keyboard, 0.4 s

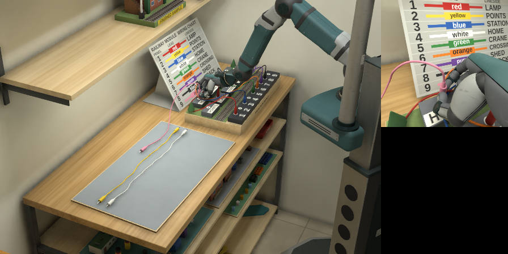R 37 1198 2224, -62 77 -15, -32 -7 95, 2, tips 17 34 106, 18 57 108, 6 45 65. Base. Camera 2102, 0 52 85, 100 0 0

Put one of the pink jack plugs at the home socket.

> f2 x2
